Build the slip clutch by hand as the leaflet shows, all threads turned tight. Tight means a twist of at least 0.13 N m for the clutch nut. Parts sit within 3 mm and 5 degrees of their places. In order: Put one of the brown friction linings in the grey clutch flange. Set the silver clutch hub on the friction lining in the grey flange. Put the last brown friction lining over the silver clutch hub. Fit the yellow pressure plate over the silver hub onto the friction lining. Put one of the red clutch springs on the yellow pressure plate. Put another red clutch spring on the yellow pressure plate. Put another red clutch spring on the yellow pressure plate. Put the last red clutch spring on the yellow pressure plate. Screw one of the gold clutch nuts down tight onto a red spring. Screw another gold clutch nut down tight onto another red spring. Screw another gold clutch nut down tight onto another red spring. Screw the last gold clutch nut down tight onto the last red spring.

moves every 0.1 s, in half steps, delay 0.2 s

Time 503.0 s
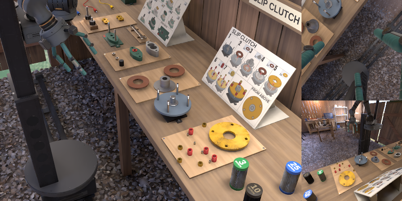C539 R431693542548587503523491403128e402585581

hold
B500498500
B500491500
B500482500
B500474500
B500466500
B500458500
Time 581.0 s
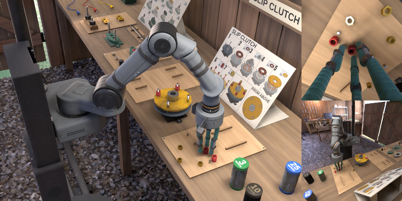C539 R550758495500600500403500474028e507642501

hold
hold
hold
R500484500
R500458503
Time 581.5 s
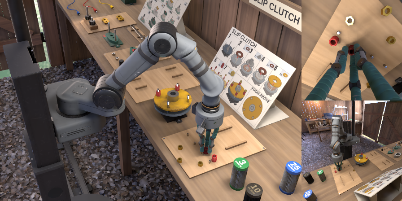C539 R550758495500600500403500474018e507642501

R496438519
R488432546
R482436574
R477446590
R477454598
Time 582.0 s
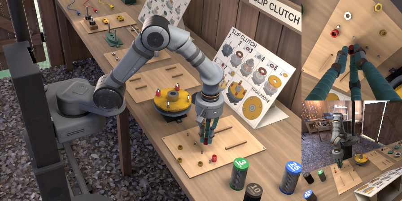C539 R548744502501600500403501475018e498635507

R477458598
R476458595
R477460598
R476466599
R477474600
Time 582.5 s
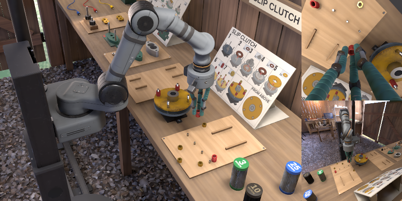C539 R542731531501600499403501475018e489630521

R480484593502500501500
R484496575
R488500549
R494500521
hold
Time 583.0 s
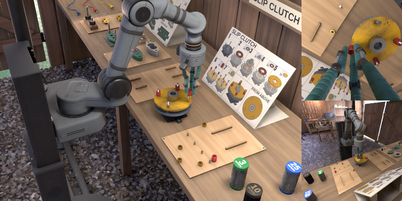C539 R537727552500600499403500475018e487630531

hold
hold
R501514498
R500526497
R500526497
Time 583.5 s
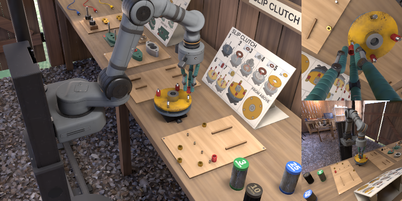C539 R537728553500600500403500475018e487630532

R500518500
hold
R500502500
hold
hold
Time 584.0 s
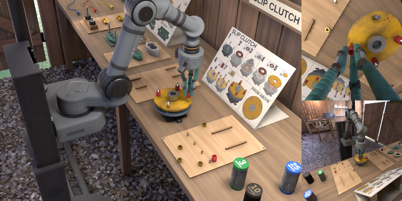C539 R537732553500600500403500475018e489630532

R500516500
R500532500
R500536500
R500528500
R500514500
hold
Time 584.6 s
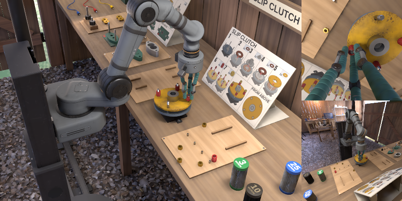C539 R537739553500600500403500475018e492632533

hold
R500504500500500500517
hold
hold
hold
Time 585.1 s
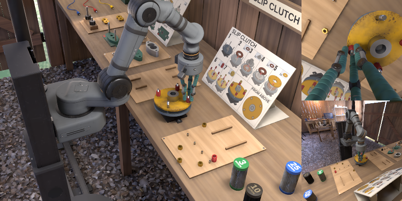C539 R537739553501600500403500474022e492632533

R500498500
hold
R501484498
R501458498500498500500
R506448475496498499500
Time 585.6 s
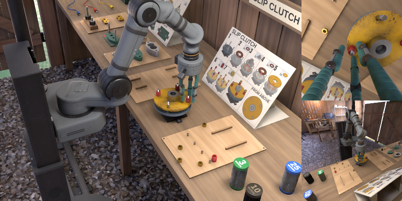C539 R537738553501600500403501474035e491632533

R515462436489498494500
R525486406483496492500
R530510397482496491500
R530526393480498490500
R529532394478498489500
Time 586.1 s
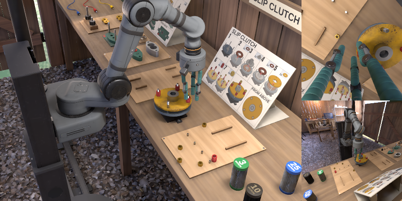C539 R541731538505599491404502472035e488630527

R530534397478496489500
R531534396478496489500
R529534394478496489500
R528534396480498490500
R527530408483498490500
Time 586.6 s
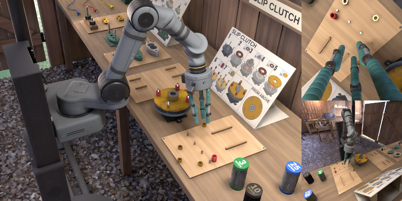C539 R548739509515595473405506468035e493632520

R522524427484498491500
R513516452489498494500
R506506479
hold
R502500501498500499500
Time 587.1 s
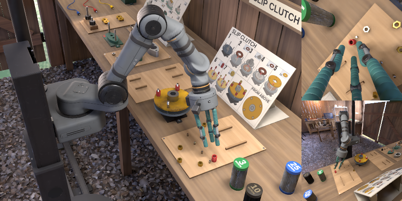C539 R553746490521590462406507465035e499635516

hold
hold
R501508496510500507500
R503516490520500513500
R506518485526500515500
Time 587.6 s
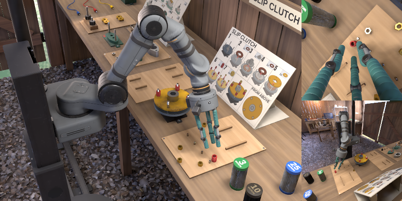C539 R554746490521590462407507465035e500635515

R508518486528500513500
R508518489528500513500
R507518490526498515500
R506518489526498515500
R506518489525500514500
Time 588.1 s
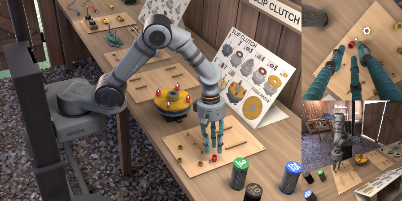C539 R555751486506599487406502467035e506640502

R505520494517500508500
R501522498
R500520500
R500514500
R500508500
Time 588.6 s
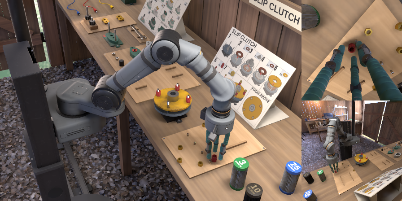C539 R556756485500600500406500467035e511646495

hold
hold
R500500500
R500500500500500500474
hold
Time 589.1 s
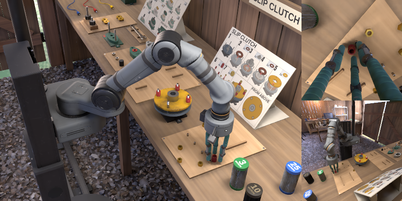C539 R556758485500600500406500467035e511647495

hold
hold
hold
hold
hold
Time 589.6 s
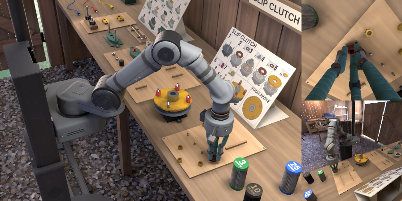C539 R556758485500600500406500467018e511647495

hold
R500496500
R499474502
R495448506
R480434527
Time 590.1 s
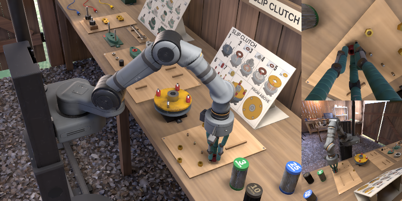C539 R556754485500600500406500467018e510646495

R462436551
R449448572
R442458581
R440464583
R438466583
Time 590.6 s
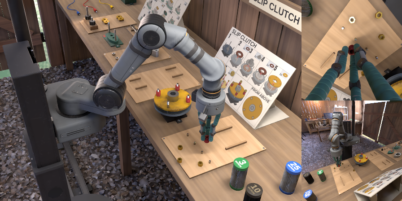C539 R544739502501600499406501467018e496634505

R438466583
R438466583
R439466582
R439468584
R438476586
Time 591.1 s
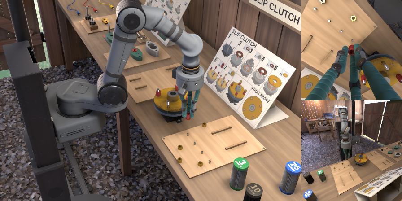C539 R530731522501600499406501467018e479627515

R439484584
R449494572503498502500
R460500553
R478502529
hold
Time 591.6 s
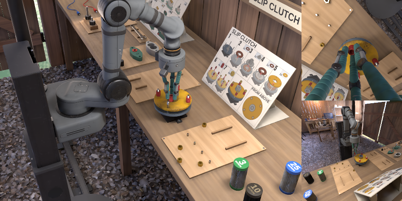C539 R515727543500600500406500466018e467625521

hold
hold
R500512500
R499526502
R502526501
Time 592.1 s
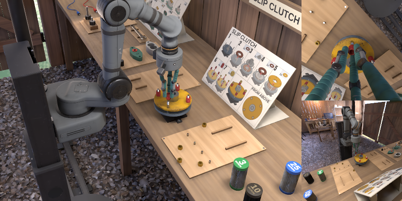C539 R515729543500600500406500466018e468625521

R500518500
R500508500
hold
hold
R500518500
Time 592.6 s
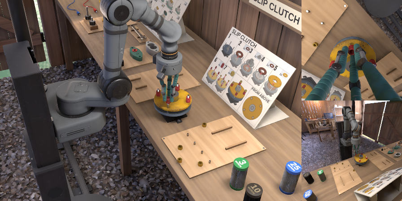C539 R515732543500600500406500466018e470625523

R500534500
R500536500
R500526500
R500514500
hold
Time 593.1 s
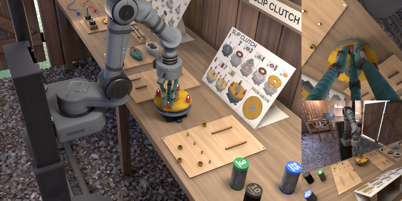C539 R515739543500600500406500466018e474626525

hold
R500506500500500500517
hold
hold
R500500500
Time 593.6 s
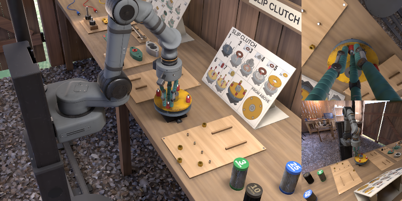C539 R515739543500600500406500467022e475626525

hold
hold
R501496498
R501476498500498500500
R506456499498494499500
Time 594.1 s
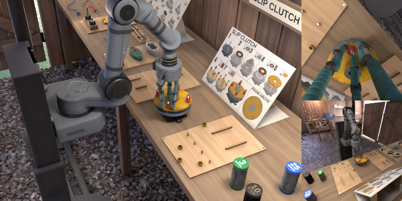C539 R515739543500600500406500466035e474626525

R528452499494490495500
R558462496486486492500
R584482495481482488500
R594504495479482484500
R590524493476484482500
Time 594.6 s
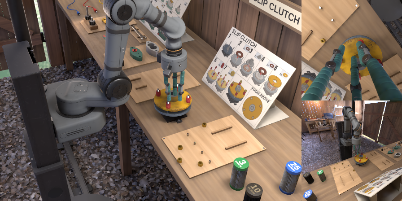C539 R529730542507599490411502455035e475626526

R582538494474484481500
R566558495475484484500
R551572496475484484500
R534568498480486487500
R522550501486488492500
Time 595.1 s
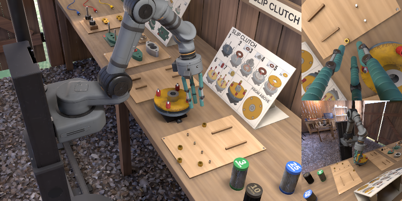C539 R547744540523593470419502442035e491632540

R510528500492494494500
hold
hold
hold
R505514494512498511496
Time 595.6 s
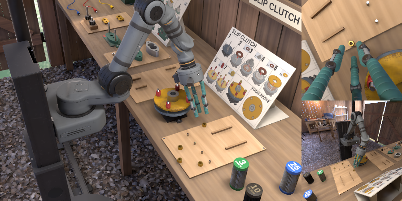C539 R549749540527590467421501439035e496636546

R511524486526500522500
R517528480531502526500
R516526482531500526500
R515526486532500524500
R514526488530500523500
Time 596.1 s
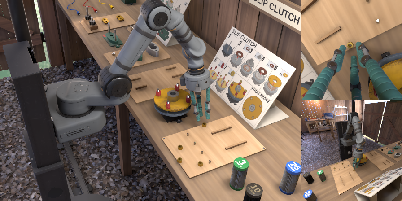C539 R551754537511598485421499439031e504639535

R509524492519500514500
R505522496
R499518502
R499514502501500498500
hold
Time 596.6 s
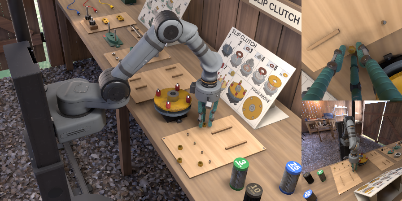C539 R553760535500600500421500439031e512645528

R501502498
hold
hold
R500500500500500500478
hold
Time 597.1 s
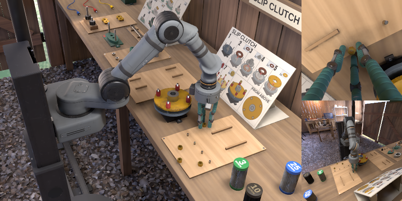C539 R553761535500600500421500439031e512645528

hold
hold
hold
hold
hold
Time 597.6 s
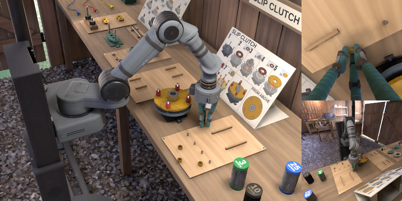C539 R553761535500600500421500439016e512645528

hold
R500486500500498500500
R500462500500496500500
R494436508500488500500
R484418521500476500500
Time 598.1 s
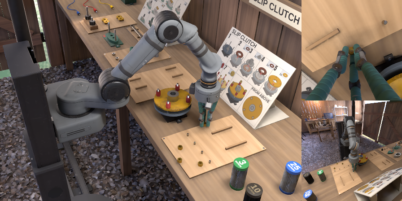C539 R553757535500600500422500438016e510643527

R475412534499466502500
R467418548499464502500
R460428560499464502500
R453440570499464502500
R446458575499466502500
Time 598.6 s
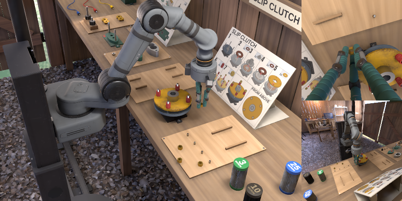C539 R546736545501600500442500418016e496634529

R446480579500468503500
R444494581502468501500
R446500579502468501500
R452502571500472500500
R460502557500476500500
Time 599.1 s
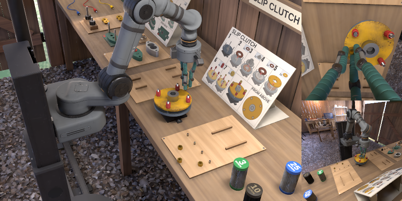C539 R531730568500600500473500404016e487630538

R474502538502484501500
hold
R499500502
hold
hold
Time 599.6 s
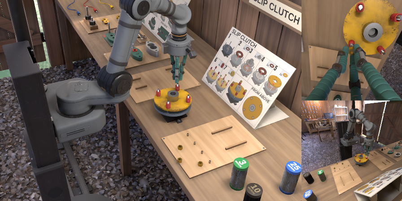C539 R526730575500600500482500402016e484630542

R503512500500492500500
R504524498500484500500
R503524500500488500500
R500516500
R500508500
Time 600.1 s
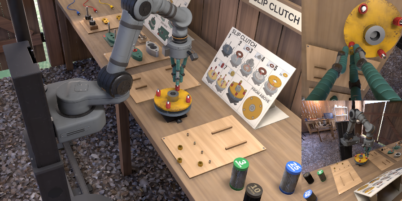C539 R527734575500600500489500401016e486631543

hold
hold
R500506500500546500500
R500506500500592500500
R500506500499610502500
